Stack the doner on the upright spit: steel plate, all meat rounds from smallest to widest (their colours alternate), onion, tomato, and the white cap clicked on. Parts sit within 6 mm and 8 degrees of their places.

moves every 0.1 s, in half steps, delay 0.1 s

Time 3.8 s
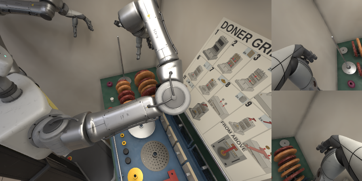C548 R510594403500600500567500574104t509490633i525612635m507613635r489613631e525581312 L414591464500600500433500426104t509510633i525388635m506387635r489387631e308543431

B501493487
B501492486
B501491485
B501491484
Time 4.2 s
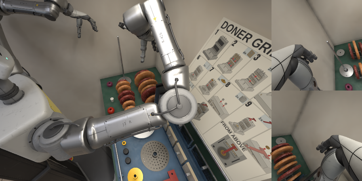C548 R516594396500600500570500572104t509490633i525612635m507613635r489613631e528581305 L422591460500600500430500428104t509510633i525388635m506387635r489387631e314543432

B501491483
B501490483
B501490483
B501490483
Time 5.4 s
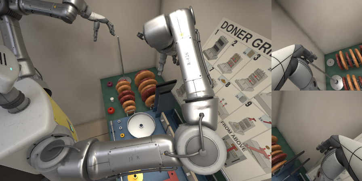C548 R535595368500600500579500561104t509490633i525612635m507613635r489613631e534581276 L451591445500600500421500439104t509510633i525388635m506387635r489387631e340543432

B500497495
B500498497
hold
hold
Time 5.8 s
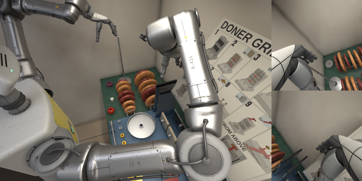C548 R537595365500600500580500560104t509490633i525612635m507613635r489613631e534581273 L454591443500600500420500440104t509510633i525388635m506387635r489387631e343543432

B500499499
B500499498
B500499497
B500498497
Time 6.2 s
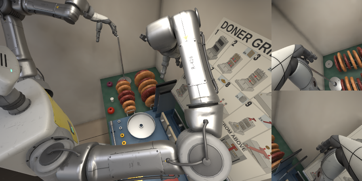C548 R537595365500600500580500560104t509490633i525612635m507613635r489613631e534581272 L454591443500600500420500440104t509510633i525388635m506387635r489387631e344543431

B500498496
B501497495
B501497495
L499498497 B500497495
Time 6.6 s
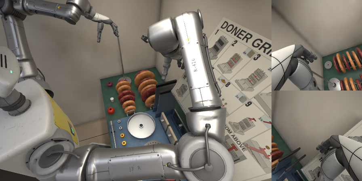C548 R538594362500600500581500559104t509490633i525612635m507613635r489613631e534581270 L457591441500600500419500441104t509510633i525388635m506387635r489387631e346543431

B500497494
R496498498 B501496493
B501496493
B500495492
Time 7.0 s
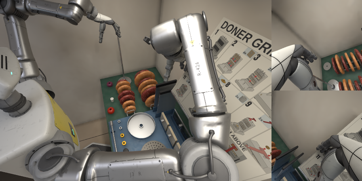C548 R540594358500600500582500557104t509490633i525612635m507613635r489613631e535581266 L460591439500600500418500443104t509510633i525388635m506387635r489387631e349543431

B500495492
B501495492
B501495491
B501495491
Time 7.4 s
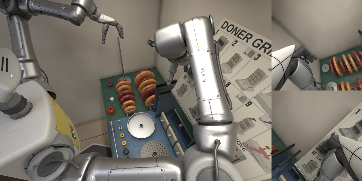C548 R543595353500600500583500555104t509490633i525612635m507613635r489613631e535581261 L465591435500600500417500445104t509510633i525388635m506387635r489387631e354543430

B500495491
B500495491
B501495491
B501495492
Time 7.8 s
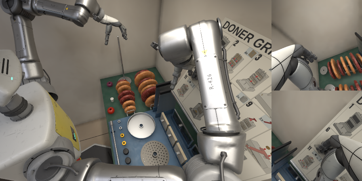C548 R546595347500600500585500553104t509490633i525612635m507613635r489613631e535581256 L470591432500600500415500447104t509510633i525388635m506387635r489387631e359543430

B501495492
B500495491
B500496491
Rr499502500 B501496492
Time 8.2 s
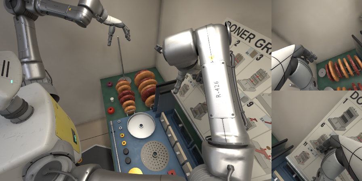C548 R549595341500600500586500551104t509490633i525612635m507613635r489612632e536581250 L475591428500600500414500449104t509510633i525388635m506387635r489387631e363543429

B501496493
B500495493
Rr499503499 B500496493
B501496494
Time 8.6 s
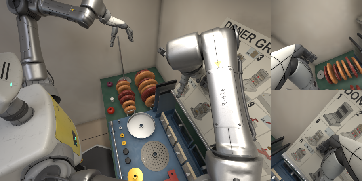C548 R550595337500600500587500549104t509490633i525612635m507613635r489612632e535581245 L479591425500600500413500451104t509510633i525388635m506387635r489387631e367543428

Rr499503499 B501497494
Rr499503499 B500497495
B500498495
Rr499504499 B500498496
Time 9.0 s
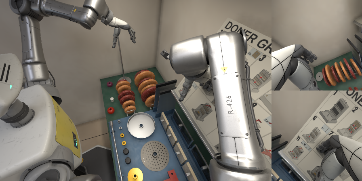C548 R552595332500600500588500547104t509490633i525612635m507613635r489612632e535581242 L482591422500600500412500453104t509510633i525388635m506387635r489387631e371543427

B501498497
B500498498
B500499498
Rr499504499
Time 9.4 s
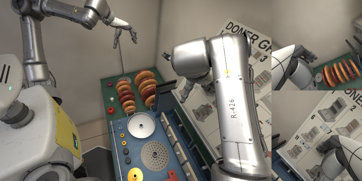C548 R553594330500600500588500547104t509490633i525612635m507613635r489612631e535581240 L484591420500600500411500453104t509510633i525388635m506387635r489387631e372543427

hold
hold
Rr499504499
Lr500503500
Rr499505499 Lr499527500
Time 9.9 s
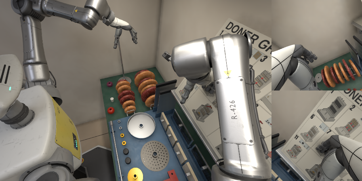C548 R553594330500600500589500546104t509490633i525612635m507613635r489613631e535581239 L484591420500600500411500454104t509510633i525388635m506387635r489387631e373543427

Li501500500r499558481
Lr500563454
Lr501540445
Lr502515462
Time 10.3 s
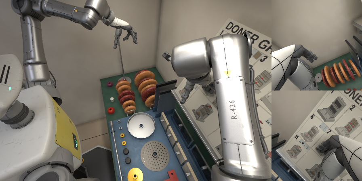C548 R553594330500600500589500546104t509490633i525612635m507613635r489613632e535581239 L484591420500600500411500454104t509510633i526388635m506387635r488451601e373543427

hold
Lr501501493
Lr500499495
Rr499506498 L497498501
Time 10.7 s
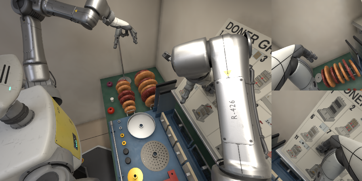C548 R553594330500600500589500546104t509490633i525612635m507613635r489613632e535581239 L484591420500600500411500454104t509510633i526388635m506387635r490457573e373543427

L490496506504502502500
L482494515507504504500e489500499
L473494524509506505500e483500498
L466494532512508507500e476502498
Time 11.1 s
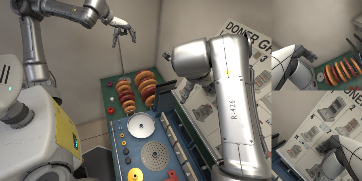C548 R553594330500600500589500546104t509490633i525612635m507613635r489613631e535581239 L481591423498600503410500456104t509510633i526388635m506387635r489456571e371544427

L458494539514512508500e472506501
L451494544515514510500e467510502
L444496547516516513500e465514501
L439498549516520516500e462518502
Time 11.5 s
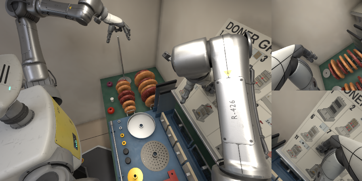C548 R553594330500600500589500546104t509490633i525612635m507613635r489613631e535581239 L471590432493599514407498464104t509510633i526388635m506387635r489456571e364546427

L436502549518524517500e462522506
L435508547517526519500e463526509
L436516545515530522500e466530511
Rr499506499 L440522542514536524500e471534511
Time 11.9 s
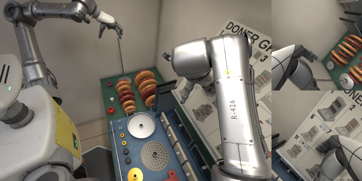C548 R553594330500600500589500546104t509490633i525612635m507613635r488613631e535581239 L458591444485595528402490481104t509510633i526388635m506387635r489456571e354552430

L445526538514542524500e474538513
L454532529512546523500e481540517
L464538524512552525500e491540520
R501500498 L475542516512558525500e499540522
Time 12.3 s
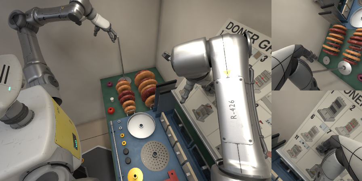C548 R553594330500600500589500546104t509490633i525612635m507613635r488614632e535581239 L447597453481589542404474512104t509510633i526388635m506387635r489456571e348564434

L484544507512562525500e510538524
Rr500506498 L496542498510566524500e519544529
L509542491510570524500e532552538
L522536485512574520500e544552540
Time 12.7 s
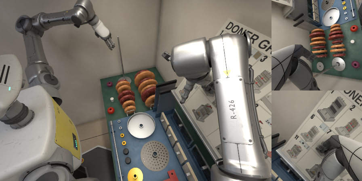C548 R553594330500600500589500546104t509490633i525612635m507613635r488613632e535581239 L446607455491582556426456551104t509510633i526388635m506387635r489456571e349571439

Rr500506498 L529534480512574520500e550544537
L535528474510574519500e558532532
L541522468511574517500e561522527
L542516466512572516500e561514522
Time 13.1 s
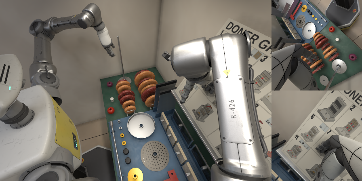C548 R553594330500600500589500546104t509490633i525612635m507613635r488613631e535581239 L454614451513577562471443577104t509510633i526388635m506387635r489456571e358579446

L540512465512570516500e561504518
L535508465512566516500e559498514
L533504466510560515500e554492509
L530502466510554515500e551492507
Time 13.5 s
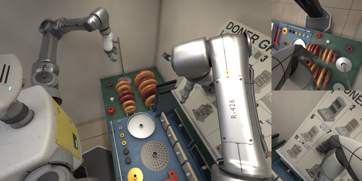C548 R553594330500600500589500546104t509490633i525612635m507613635r488613631e535581239 L463617444535575556519435574104t509510633i526388635m506387635r489456571e370580450

L526500469509548512500e545490505
Rr500506498 L520498472508540511500e537490502
L514498478507534508500e531492501
L512498482505526507500e525490500
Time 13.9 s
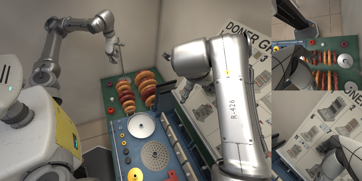C548 R553594330500600500589500546104t509490633i525612635m507613635r489613631e535581239 L469617437546575547548434558104t509510633i526388635m506387635r489456571e379578450

L508498486504518505500e521492500
L503498490503512504500e513498501
L500498496
hold
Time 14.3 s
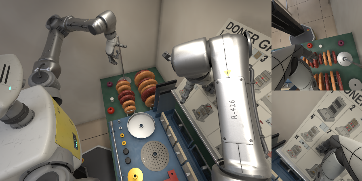C548 R553594330500600500589500546104t509490633i525612635m507613635r489613631e535581239 L471617435549576543557435549104t509510633i526388635m506387635r489456571e383576450

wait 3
L499498497
hold
L500496496
hold
L499498497
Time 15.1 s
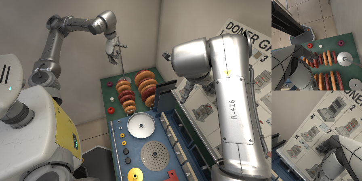C548 R553594330500600500589500546104t509490633i525612635m507613635r489613631e535581239 L471617435549576543557435550104t509510633i526388635m506387635r489456571e383576450

hold
L503508504t501495501i500503501m500503500
L519528515t501492501i500507501m500506500
L533550527502500501500t502489500i500510500m500509500
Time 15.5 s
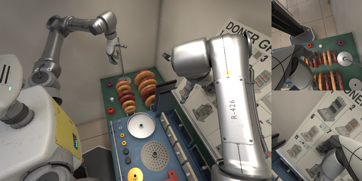C548 R553594330500600500589500546104t509490633i525612635m507613635r489614631e535581239 L471618436549576543557435550102t509508634i526389635m506389635r489456571e383576450

L544566540504500502500t502490500i500510500m500511500
L546576548t502490500i500509499m500511500
L546578553502502501500t502490500i500509500m500511500
Rr500506499 L544576556502502501500t502489500i500510500m500511500
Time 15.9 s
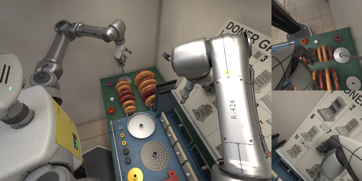C548 R553594330500600500589500546104t509490633i525612635m507613635r489613631e535581239 L481633445548576544558435549076t511495634i526402635m506402635r489456571e390583452

L542576560503502504500t502489500i500511500m500511500e541538504
L539574562501504503500t502490500i500511500m500511500e537536502
L536572568499506502500t502491500i500511500m500511500e536538501
L530570574498506504500t501491500i500511500m500512500
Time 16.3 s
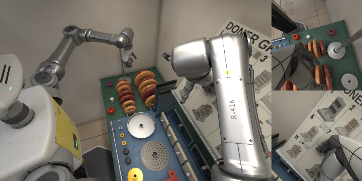C548 R553594330500600500589500546104t509490633i525612635m507613635r489613632e535581239 L490650458547578542561437548050t513482634i526415636m506415635r489456571e398592453

L524568577498506504500t501491500i500511500m500512500
L519570577496506503500t501491500i500505500m500505500
L520572571497504501500t500498500i500506500m500505500
L524578564t500498500
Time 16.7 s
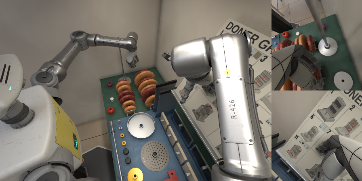C548 R553594330500600500589500546104t509490633i525612635m507613635r489613632e535581239 L496666475546580537565441547029t515472634i526426636m506427635r489456571e405600453

L526584556502500496500i500502500m500501500
Rr500507498 L527588547503498495500t501490498i499505499m500505498r500500498
L527592542504496493500t500499500i500501500m500501500r500500501
Rr500507497 L527588533504494493500t500499500i500502500m500501500r500500501e548552479
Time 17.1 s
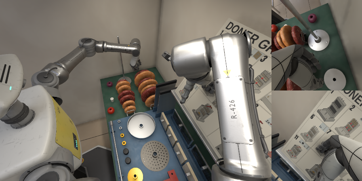C548 R553594330500600500589500546104t509490633i525612635m507613635r489613632e535581239 L502685486548580537564439548020t516467633i525431635m506431635r489456570e415611451

L523576524504494493500i500498500m500498501r500500501
L516554516506496494500
L508526507
hold
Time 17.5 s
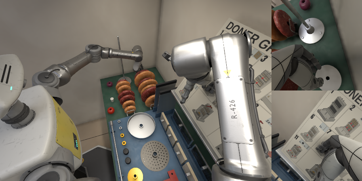C548 R553594330500600500589500546104t509490633i525612635m507613635r489613631e535581239 L507700492550577540560436548022t515469634i525430635m506430635r489456571e423621447

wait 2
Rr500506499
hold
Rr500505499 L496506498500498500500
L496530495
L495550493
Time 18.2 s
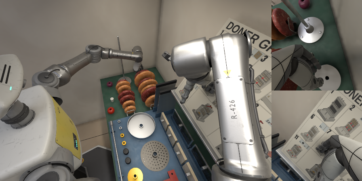C548 R553594330500600500589500546104t509490633i525612635m507613635r489614631e535581239 L506700492550576541559436548023t515469634i525430635m506430635r489456571e423622447

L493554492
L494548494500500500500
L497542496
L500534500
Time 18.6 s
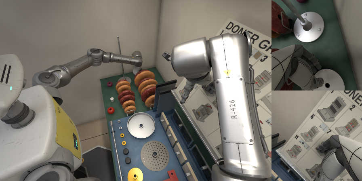C548 R553594330500600500589500546104t509490633i525612635m507613635r489613631e535581239 L506711491549577541559436549023t515469634i525430635m506430635r489456571e424628445

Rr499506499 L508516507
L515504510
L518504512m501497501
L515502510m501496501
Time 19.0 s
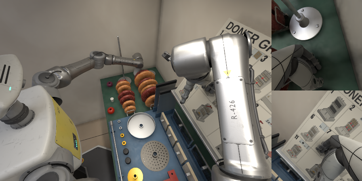C548 R553594330500600500589500546104t509490633i525612635m507613635r489614631e535581239 L507716492549577541559436549021t515469634i525430635m506433634r489456571e429631442

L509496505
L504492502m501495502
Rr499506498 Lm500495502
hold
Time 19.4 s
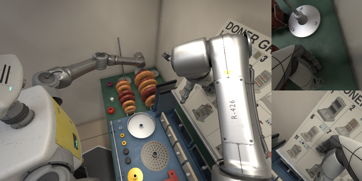C548 R553594330500600500589500546104t509490633i525612635m507613635r489613632e535581239 L509715494549577541559436549022t515469634i525430635m507430635r489456571e433632439

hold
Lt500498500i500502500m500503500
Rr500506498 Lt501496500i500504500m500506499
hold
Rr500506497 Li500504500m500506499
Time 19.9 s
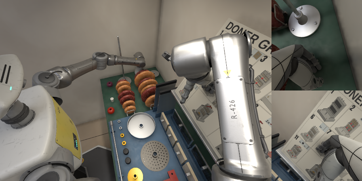C548 R553594330500600500589500546104t509490633i525612635m507613635r488613632e535581239 L509715494549577541559436549020t516467634i525431635m507431636r489456571e433632440

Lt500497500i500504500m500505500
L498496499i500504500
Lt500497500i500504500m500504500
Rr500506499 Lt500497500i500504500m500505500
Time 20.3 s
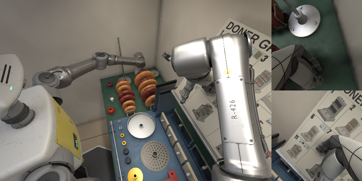C548 R553594330500600500589500546104t509490633i525612635m507613635r489614630e535581239 L510715494549577541559436549010t516463634i525436635m507438635r489456571e433632440

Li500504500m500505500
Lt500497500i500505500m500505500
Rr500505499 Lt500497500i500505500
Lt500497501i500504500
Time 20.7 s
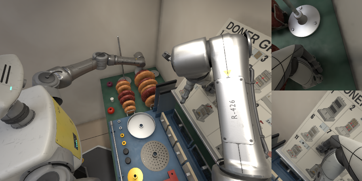C548 R553594330500600500589500546104t509490633i525612635m507613635r489614631e535581239 L510715494549577541559436549002t517461634i525441635m507443635r489456571e433632440

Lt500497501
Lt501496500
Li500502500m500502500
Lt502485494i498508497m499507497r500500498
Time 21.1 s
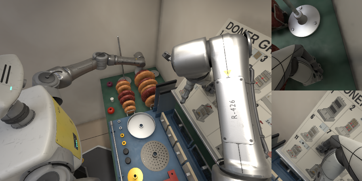C548 R553594330500600500589500546104t509490633i525612635m507613635r489613631e535581239 L510715494549577541559436549000t517457635i525445636m507445635r489456571e433632440

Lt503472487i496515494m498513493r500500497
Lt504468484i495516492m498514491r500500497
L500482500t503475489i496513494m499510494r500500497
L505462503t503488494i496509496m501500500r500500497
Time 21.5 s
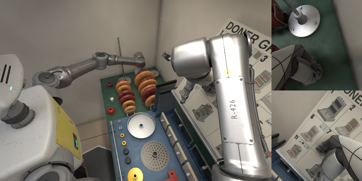C548 R553594330500600500589500546104t509490633i525612635m507613635r489613631e535581239 L510715494549577541559436549000t518451633i527445636m505453631r489456569e433632440

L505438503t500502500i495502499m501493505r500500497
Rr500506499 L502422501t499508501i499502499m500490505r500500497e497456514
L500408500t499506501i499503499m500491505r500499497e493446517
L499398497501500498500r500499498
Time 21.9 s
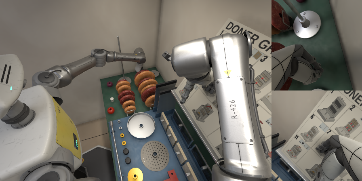C548 R553594330500600500589500546104t509490633i525612635m507613635r489613631e535581239 L511703495549577541559436549000t519449631i527442636m506455630r489456565e431625442

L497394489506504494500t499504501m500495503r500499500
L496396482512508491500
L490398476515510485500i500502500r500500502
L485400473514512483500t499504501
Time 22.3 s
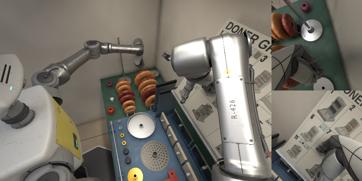C548 R553594330500600500589500546104t509490633i525612635m507613635r489613632e535581239 L511681494554572543558431544000t519451631i527443636m506452632r489455564e421613448

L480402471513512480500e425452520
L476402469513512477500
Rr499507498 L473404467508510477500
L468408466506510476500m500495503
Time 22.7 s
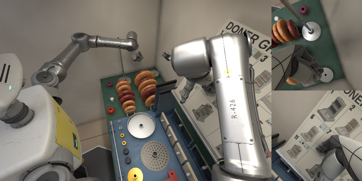C548 R553594330500600500589500546104t509490633i525612635m507613635r489613632e535580239 L507659488567558546550419531000t518452631i528443636m506451632r489455565e403602453

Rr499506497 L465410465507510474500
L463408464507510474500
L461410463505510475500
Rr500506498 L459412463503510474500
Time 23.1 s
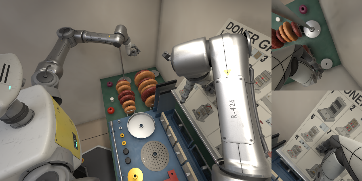C548 R553594330500600500589500546104t509490633i525612635m507613635r488614631e535580239 L500638480579542544536409523000t518452631i528444636m506451633r489455565e385593454

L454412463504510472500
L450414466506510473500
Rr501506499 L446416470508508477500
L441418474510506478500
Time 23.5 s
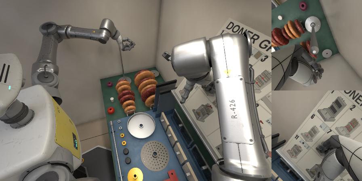C548 R553594330500600500589500546104t509490633i525612635m507613635r488614630e535581239 L491619472589524539519403518000t518452631i528444636m506450634r489455565e366583449

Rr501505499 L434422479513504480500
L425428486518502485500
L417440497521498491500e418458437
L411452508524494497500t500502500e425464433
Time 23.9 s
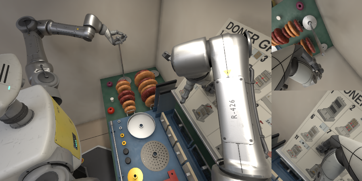C548 R553594330500600500589500546104t509490633i525612635m507613635r489614631e535581239 L476602468592508539505400508000t518453632i527444636m506448634r489455565e346571438

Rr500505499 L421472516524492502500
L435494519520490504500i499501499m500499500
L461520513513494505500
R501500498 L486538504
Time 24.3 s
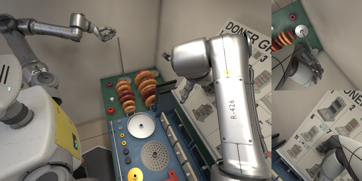C548 R553594330500600500589500546104t509490633i525612635m507613635r489614631e535581240 L459596472590501545505401491000t518454631i527445636m506447635r489455565e332564425

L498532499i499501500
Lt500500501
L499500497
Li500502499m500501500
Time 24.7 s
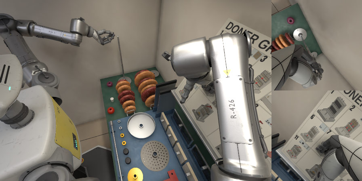C548 R553594330500600500589500546104t509490633i525612635m507613635r489613632e535581239 L457601473589501545507401489000t518455632i526444636m506447635r489455565e332564424

L502498496t500499500
L518494485494500499500t500502500i500499500m501498500r500500501
L541490468487502499500t498509501i500492501m501490501r500501504
L564488455481504501500t497515501i500489500m501485501r500501505
